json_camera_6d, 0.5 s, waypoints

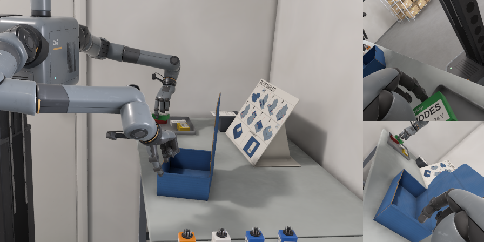R -48 121 1240, 20 88 43, 35 -48 81, 32, tips 16 13 123, 26 79 125, 6 44 75, -13 40 67. L -94 -31 2026, -4 96 28, 25 -26 93, 28, tips 16 -14 123, 26 -75 125, 6 -44 65, -13 -41 57. Base. Camera 600, 5 -96 -27
{"right": {"position": [-0.048, 0.121, 1.240], "rotation": [-0.915, 0.009, 0.403, 0.350, -0.479, 0.805], "gripper": 0.032, "thumb": [0.016, 0.013, 0.123], "index": [0.026, 0.079, 0.125], "middle": [0.006, 0.044, 0.075], "ring": [-0.013, 0.040, 0.067]}, "left": {"position": [-0.094, -0.031, 2.026], "rotation": [-0.968, -0.108, 0.225, 0.246, -0.258, 0.934], "gripper": 0.028, "thumb": [0.016, -0.014, 0.123], "index": [0.026, -0.075, 0.125], "middle": [0.006, -0.044, 0.065], "ring": [-0.013, -0.041, 0.057]}, "base": [0.000, 0.000, 0.000]}

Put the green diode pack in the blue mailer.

{"right": {"position": [-0.048, 0.122, 1.239], "rotation": [-0.915, 0.009, 0.403, 0.350, -0.479, 0.805], "gripper": 0.032, "thumb": [0.016, 0.013, 0.123], "index": [0.026, 0.079, 0.125], "middle": [0.006, 0.044, 0.074], "ring": [-0.013, 0.040, 0.067]}, "left": {"position": [-0.043, -0.043, 1.916], "rotation": [-0.982, -0.092, 0.167, 0.185, -0.263, 0.947], "gripper": 0.014, "thumb": [0.018, -0.026, 0.122], "index": [0.025, -0.062, 0.122], "middle": [0.006, -0.045, 0.064], "ring": [-0.013, -0.041, 0.057]}, "base": [0.000, 0.000, 0.000]}
